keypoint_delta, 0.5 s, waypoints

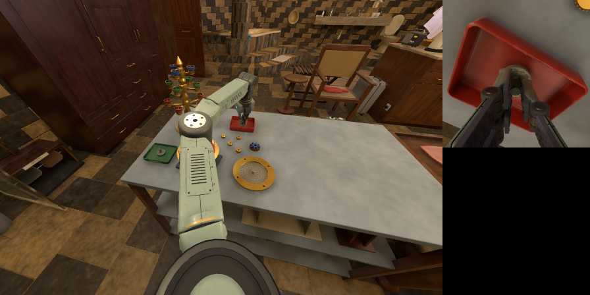R 122 475 712, 4 97 25, -94 13 -32, 9. Base. Head -3 44. Camera 524, 0 69 72, 100 0 0

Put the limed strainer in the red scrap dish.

R501505500518498507478503492 B500500500 E500500
